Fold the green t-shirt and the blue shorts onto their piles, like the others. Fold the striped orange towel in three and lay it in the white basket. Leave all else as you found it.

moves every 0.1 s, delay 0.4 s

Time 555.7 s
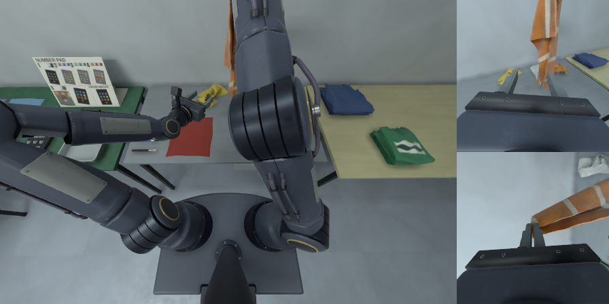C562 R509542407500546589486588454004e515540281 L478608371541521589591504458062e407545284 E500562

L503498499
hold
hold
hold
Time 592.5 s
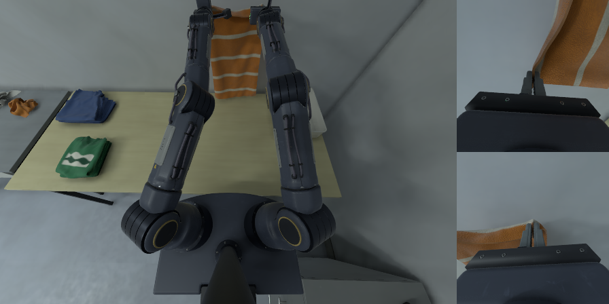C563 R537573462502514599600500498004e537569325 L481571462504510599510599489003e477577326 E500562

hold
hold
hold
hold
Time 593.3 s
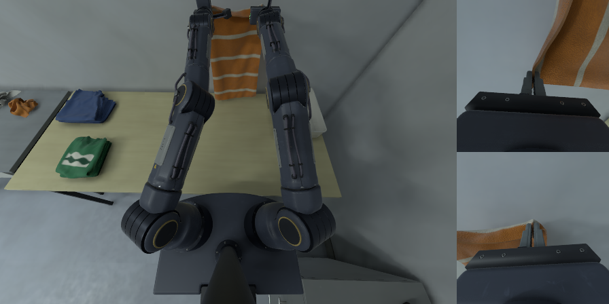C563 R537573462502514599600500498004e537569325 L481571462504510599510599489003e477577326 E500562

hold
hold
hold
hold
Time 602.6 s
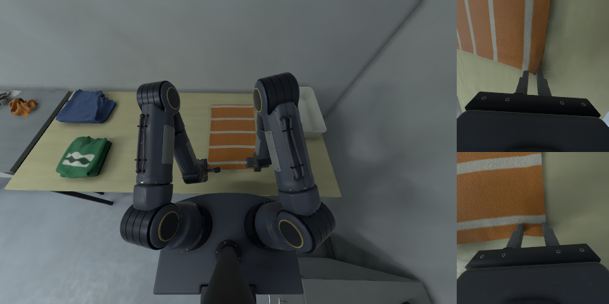C562 R537702334500596528600500498040e530568323 L470699330510586550503550413017e450579332 E500562

hold
R501498499 L499498499500500500505
R501491499500502500500 L496492500498500500500
R501482500500504500503 L494483501496501499511
R501474501500506501500 L494476504495501499500
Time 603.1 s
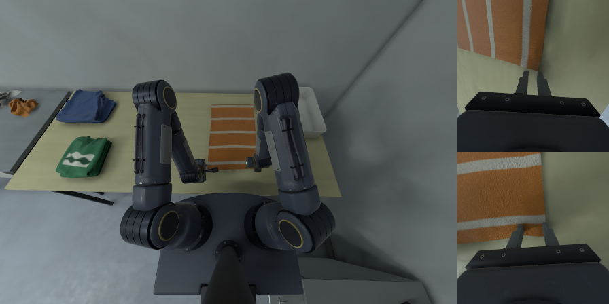C562 R537702333500596528600500498040e530568323 L469699329510587548503548412017e449578332 E500562

R502472502499510501504 L496474507494501499507
R503477504499513501500 L500478510493501499500
R503483507499516501500 L501484512494501498503
R503486511498518501500 L502487515494501499500
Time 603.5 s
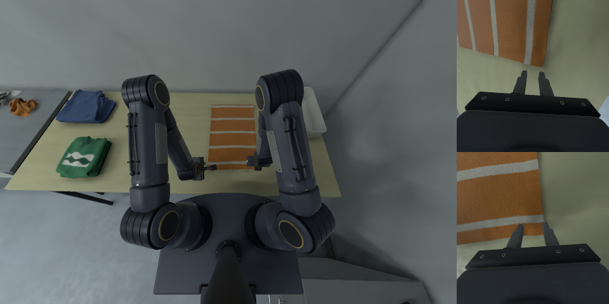C562 R538695334501596528600501493040e531561319 L467694330512589544503544410028e445568326 E500562

R502486513498518501503 L502488517494501499503
R502486515498517501500 L504487520495501499500
R502487516499517500500 L503488521495500499503
R502488518499517500500 L504489521495500499500
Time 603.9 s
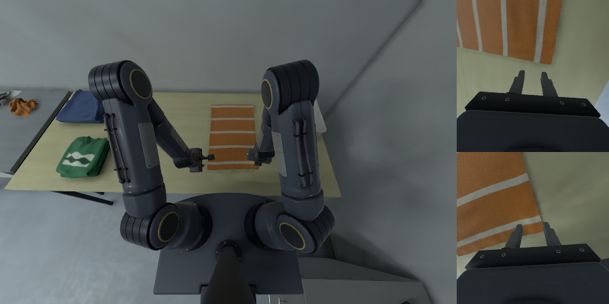C562 R539687337506597525596502471044e531553312 L467686335514592535502536407034e443555317 E500562

R501489518499518500500 L504490522495501499503
R501491518498518501500 L504491521494501499500
R500494517498517501503 L504494520494501499500
R500497516499517500500 L505497517495501499500
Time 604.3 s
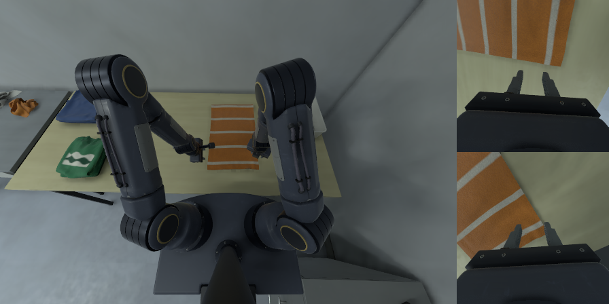C562 R540682344511597521585502448047e525551307 L468682344516595528502528404040e445550312 E500562

R499499514501517499500 L504500515496501499503
R499501513501517498500 L504501514496501499500e508508508
R499503513501517497500 L504503514496501499500e509509509
R499505513501517497500 L505505514496501499500e507511510
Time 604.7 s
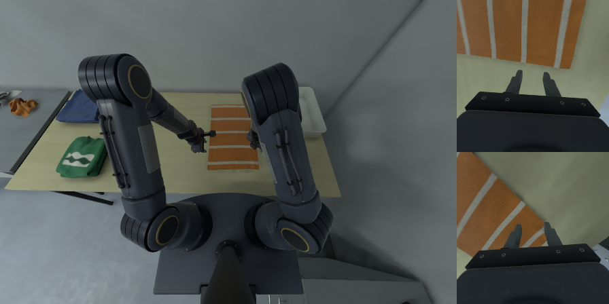C562 R540679351514598515569501428047e518554306 L470679353517596520501520402043e448550312 E500562

R498506513501517498500 L504506514496500500500e505513511
R498507513501517498500 L505507513496500500500e505514512
R498509513501517498500 L506509513496501499504e505516513
R498510514501517498500 L505511513496501499500
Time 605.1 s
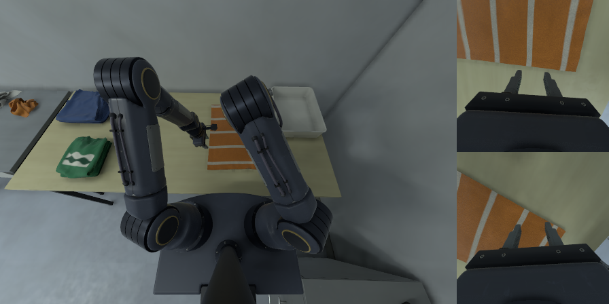C562 R539681357521597512549500413050e508561307 L472681359519597513500514401046e451554316 E500562

R498512514501517498500 L505511513496501499505
R498513514501517498500 L506513513496501499500
R497514514501517498500 L506514513496501499500
R497513511500514498500 L505512510496501500500
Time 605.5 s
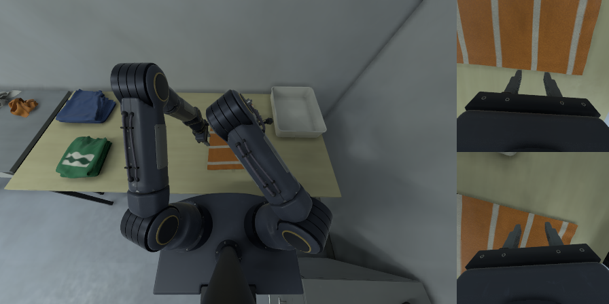C562 R538684363526596506525500403050e501572309 L474684365520598507499507400050e454560321 E500562

R497510508500510499500 L504509507
R499505503501505500500 L502505503499500500500
hold
R500499499500500500500
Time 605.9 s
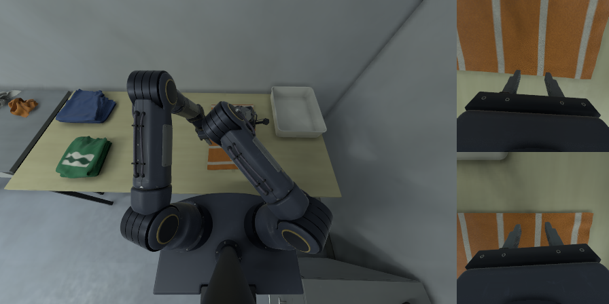C563 R537690369530595500502499400050e497584312 L476690370521598500497501400051e455568326 E500562

hold
hold
R502503499 L501502498
R502507499 L501506497
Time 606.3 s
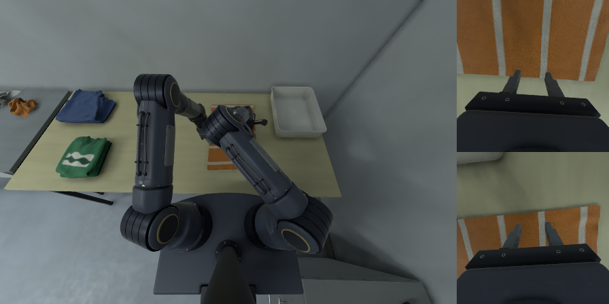C562 R537692370531595499497500400050e497586313 L476691371521598499497500400051e456570327 E500562

R503512499 L501511495
R503514500 L501514495
R504516500 L502516495
R503515500 L502516496
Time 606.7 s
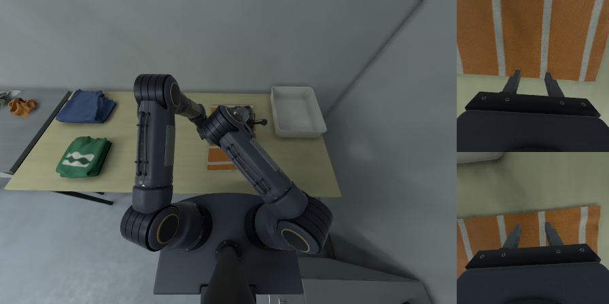C562 R537693370531595499498500400050e497587314 L476693371521598499497500400051e456570328 E500562

R503513498 L502513497
R502509498 L501509498
R501504498 L501504499
hold
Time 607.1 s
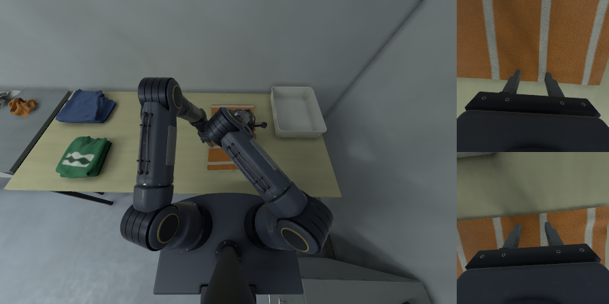C562 R538700370531595499498500400050e498591316 L477699369521598499497500400051e456575330 E500562

hold
R501501499500500500493 L501500499500500500492
hold
L501501500
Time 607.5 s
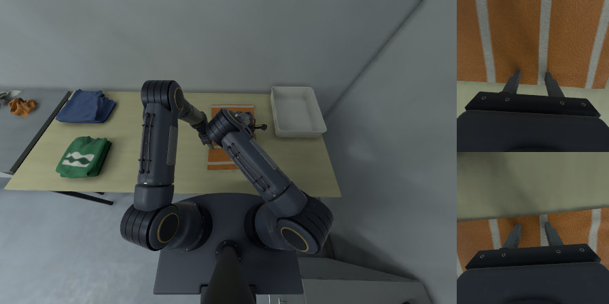C562 R539702370531595499498500400050e498593317 L477702369521598499497500400051e456577331 E500562

R500501499500500500504
hold
hold
R501501499500500500490 L500500499500500500490
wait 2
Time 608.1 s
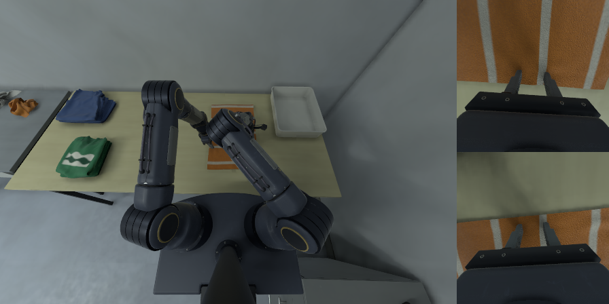C562 R539702370531595499498500400043e498593317 L477702369521598499497500400043e456577331 E500562

R500501499
hold
L500501499
hold
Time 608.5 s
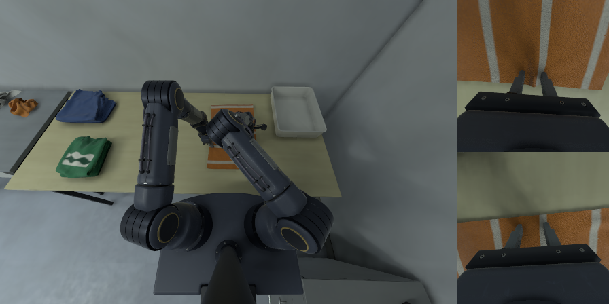C562 R539702370531595499498500400044e498593317 L477702369521598500497500400033e456577331 E500562

hold
R501501499500500500492 L500501499500500500492
hold
hold
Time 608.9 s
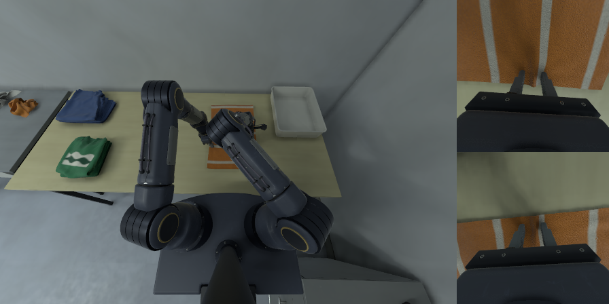C562 R538702370531595499498500400033e498593317 L477702369521598500497500400033e456577331 E500562

hold
hold
hold
R500502499500500500492 L500501499500500500490
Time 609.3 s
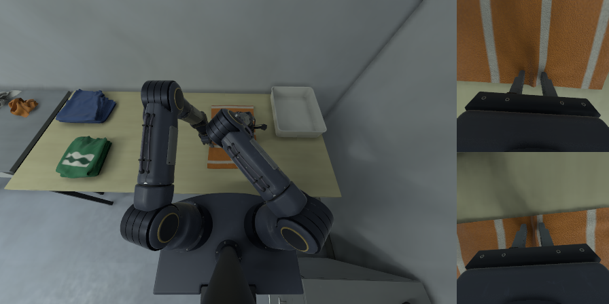C562 R539702371531595499498500400025e498593317 L477702370521598500497500400026e456577331 E500562

R500502500 L500501499500500500490
R500501500500500500492
hold
hold
hold
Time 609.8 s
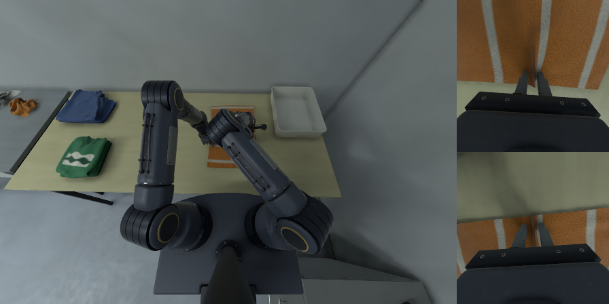C562 R538702371531595499498500400025e498593317 L477702370521598500497500400016e455577331 E500562

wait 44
R501502499500500500491 L500501499500500501493
hold
L501501500
hold
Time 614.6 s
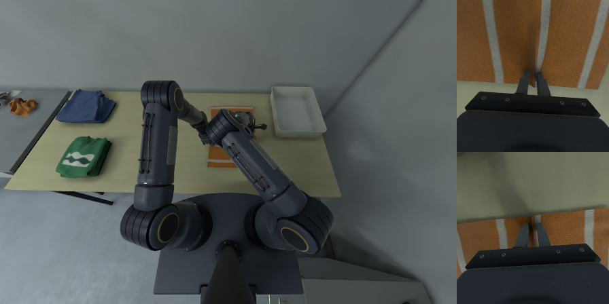C562 R538702371531595499497500400017e498593317 L477702370521598500497500400016e455577331 E500562

hold
L500501499
R500502500 L500501499500500500495
hold
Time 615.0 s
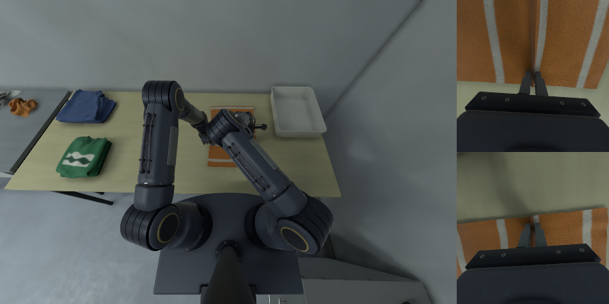C562 R539702371531595499497500400009e499593317 L477702370521598500497500400009e456577331 E500562

R500502500500500500495
hold
hold
hold
hold
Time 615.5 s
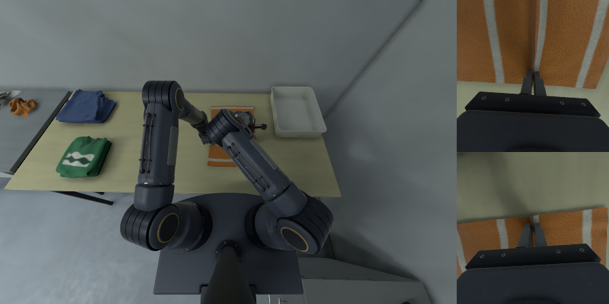C562 R538702371531595499497500400009e499593318 L477702370521598500497500400004e456577331 E500562

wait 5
R501496500500499500500 L501496500
R501490500 L501489501500499500500
R500481500500498500500 L501480500500498500500
R500474499 L500473500
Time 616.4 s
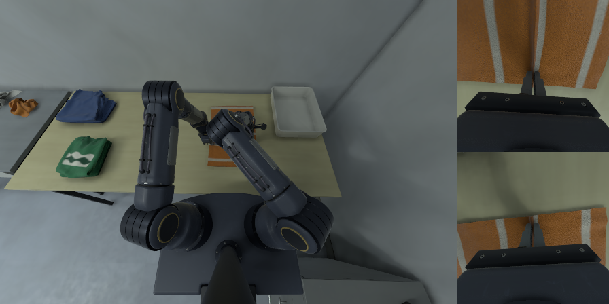C562 R538702371531595499497500400004e499593318 L477702370521598500498500400004e456577331 E500562

R501471499500499500500 L500471500500499500500
R501471501500498500500 L501471500500499500500e504481489
R501472502500497500500 L501472500499497500500
R501472502501497500500 L502471500498496500500
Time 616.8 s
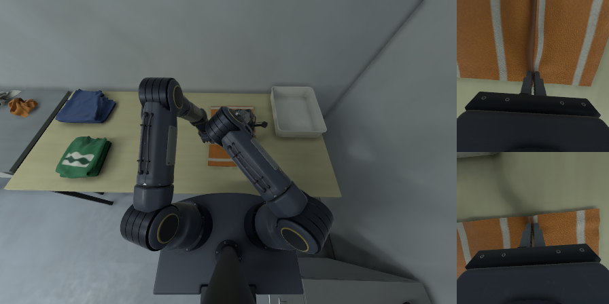C562 R538695371531595500499500400004e498588315 L477695370521598500499500400004e456571328 E500562

R501472504501496500500 L502471500497495500500
R502472506501495499500 L503472500497496499500
R503472508501495499500 L503472500497496499500
R502472508501496500500e502489495 L503473500497496500500
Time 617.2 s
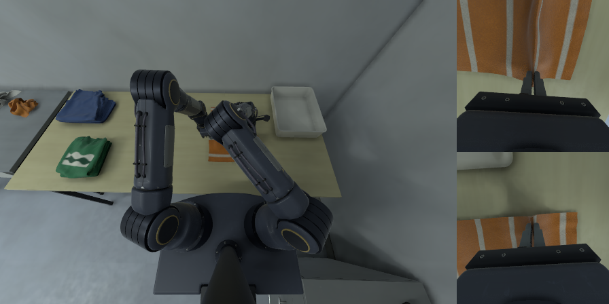C562 R539683372531595501503501400004e499580312 L477683371521598500503499400004e457563323 E500562

R502473508501496500500 L503473500497496500500
R503473508501496500500 L504472500498496500500
R504473509501496500500 L504473499498496500500
R503473509501496500500 L504473500498496500500e504492491
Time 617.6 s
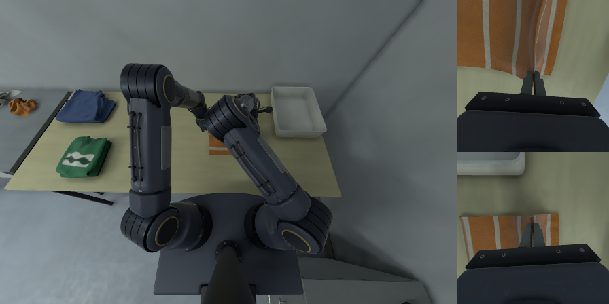C562 R539672375531595505509502400004e500573310 L479672371522598497509495401004e458558319 E500562

R503474509501496499500 L504474500497496500500e504493492
R503473510501496499500 L504473500497496499500e503493493
R503473510501496500500 L504473500498496499500
R504474509501496500500 L505474500498496500500
